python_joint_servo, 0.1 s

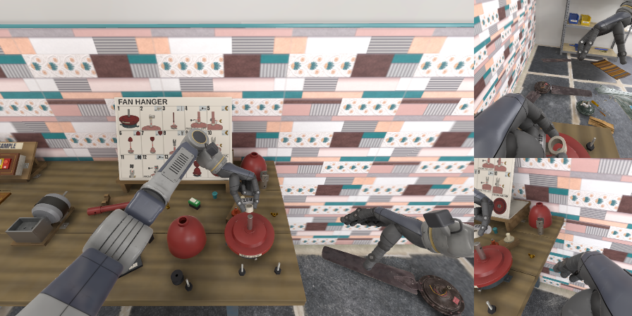R joints 99 82 -93 112 106 -47 15, 419 -283 922, 0 57 -82, 100 0 0, 96, tips 15 -12 123, 21 106 124, 4 106 125, -13 107 122, -28 104 102. L joints 0 71 -38 30 88 -96 -32, 542 -34 903, -63 -22 -75, -35 94 2, 9, tips 15 -30 124, 16 -63 125, 6 -45 63, -10 -43 56, -22 -42 51. Torso joints 502. Base. Head 0 36. Camera 121 -2 1379, 81 0 -59, 0 -100 0
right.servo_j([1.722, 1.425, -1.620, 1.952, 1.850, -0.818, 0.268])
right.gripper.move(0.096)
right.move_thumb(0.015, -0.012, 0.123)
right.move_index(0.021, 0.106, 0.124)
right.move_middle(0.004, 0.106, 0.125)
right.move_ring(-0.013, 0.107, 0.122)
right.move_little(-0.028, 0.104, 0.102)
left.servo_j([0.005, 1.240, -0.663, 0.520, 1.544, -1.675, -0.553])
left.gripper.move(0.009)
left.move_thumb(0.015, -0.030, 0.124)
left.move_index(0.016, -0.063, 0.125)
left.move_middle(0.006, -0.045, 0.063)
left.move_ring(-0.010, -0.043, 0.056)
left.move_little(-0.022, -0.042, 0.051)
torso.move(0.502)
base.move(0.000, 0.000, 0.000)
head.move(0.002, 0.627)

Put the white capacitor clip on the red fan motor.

left.servo_j([0.002, 1.235, -0.661, 0.513, 1.545, -1.670, -0.569])
left.gripper.move(0.000)
left.move_thumb(0.017, -0.048, 0.118)
left.move_index(0.018, -0.047, 0.120)
left.move_ring(-0.010, -0.044, 0.055)
left.move_little(-0.021, -0.041, 0.051)
